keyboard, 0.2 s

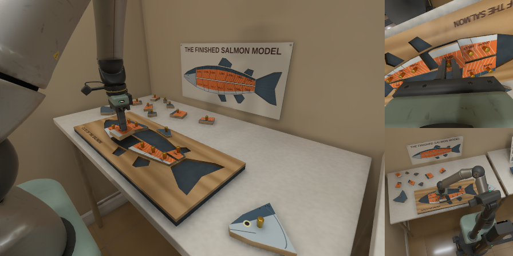R -257 276 630, 0 100 0, -54 0 84, 12. Base. Camera 1172, -1 42 91, 100 2 0

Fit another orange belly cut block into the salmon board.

> f4 x12
